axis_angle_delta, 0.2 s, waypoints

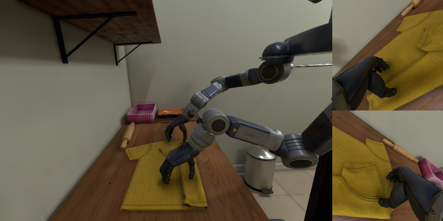R 526 -209 33, 1 0 -100, 97 -23 1, 65, tips 15 7 124, 21 87 125, 4 87 125, -12 87 122, -28 90 109. L 520 61 26, 0 0 -100, -100 1 0, 65, tips 15 -7 124, 21 -86 125, 4 -86 125, -12 -87 122, -27 -90 109. Base. Camera 521 521 394, 7 -96 -27, -100 -6 -5

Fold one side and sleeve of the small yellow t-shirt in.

right position: -0.5 -0.3 -1.4; rotation: 0.06 0.91 -0.41 0.4; gripper: 6.5; index: 0.0 0.0 0.0; middle: 0.0 0.0 0.0; ring: 0.0 0.0 0.0; little: 0.0 0.0 0.0
left position: 0.0 -0.1 -1.0; thumb: 0.0 0.0 0.0; index: 0.0 0.0 0.0; middle: 0.0 0.0 0.0; ring: 0.0 0.0 0.0; little: 0.0 0.0 0.0
base: 0.0 0.0 0.0
